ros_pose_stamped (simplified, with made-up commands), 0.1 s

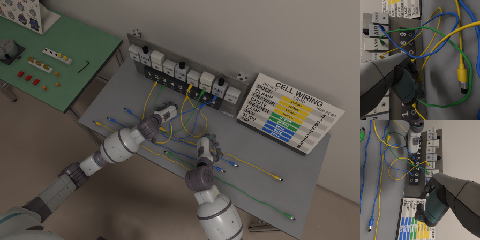R 767 -250 219, 62 -48 -62, 65 76 7, 6, tips 24 39 133, 26 77 135, 9 54 93. L 901 109 69, 58 54 -61, -72 69 -6, 1, tips 24 -43 132, 27 -73 135, 9 -56 78. Base. Camera 365 -266 1279, 37 20 -91, 46 -89 0
right_pose: {position: {x: 0.7665, y: -0.2498, z: 0.2193}, orientation: {x: 0.326, y: 0.839, z: -0.121, w: 0.419}}
right_gripper: {position: 0.0057}
right_thumb: {thumb_x: 0.0243, thumb_y: 0.0395, thumb_z: 0.1335}
right_index: {index_x: 0.0263, index_y: 0.0768, index_z: 0.1351}
right_middle: {middle_x: 0.0088, middle_y: 0.0544, middle_z: 0.0927}
left_pose: {position: {x: 0.9007, y: 0.1091, z: 0.0690}, orientation: {x: -0.363, y: 0.820, z: 0.146, w: 0.418}}
left_gripper: {position: 0.0011}
left_thumb: {thumb_x: 0.0240, thumb_y: -0.0430, thumb_z: 0.1324}
left_index: {index_x: 0.0270, index_y: -0.0730, index_z: 0.1351}
left_middle: {middle_x: 0.0090, middle_y: -0.0561, middle_z: 0.0782}
base: {forward: 0.0000, left: 0.0000, turn_left: 0.000}

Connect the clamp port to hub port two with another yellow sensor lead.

right_pose: {position: {x: 0.7665, y: -0.2492, z: 0.2196}, orientation: {x: 0.326, y: 0.839, z: -0.121, w: 0.419}}
right_gripper: {position: 0.0055}
right_thumb: {thumb_x: 0.0243, thumb_y: 0.0400, thumb_z: 0.1335}
right_index: {index_x: 0.0259, index_y: 0.0768, index_z: 0.1351}
right_middle: {middle_x: 0.0084, middle_y: 0.0551, middle_z: 0.0930}
left_pose: {position: {x: 0.9045, y: 0.1267, z: 0.0931}, orientation: {x: -0.296, y: 0.844, z: 0.117, w: 0.432}}
left_gripper: {position: 0.0000}
left_thumb: {thumb_x: 0.0249, thumb_y: -0.0474, thumb_z: 0.1305}
left_index: {index_x: 0.0278, index_y: -0.0680, index_z: 0.1330}
left_middle: {middle_x: 0.0090, middle_y: -0.0562, middle_z: 0.0781}
base: {forward: 0.0001, left: 0.0000, turn_left: 0.000}
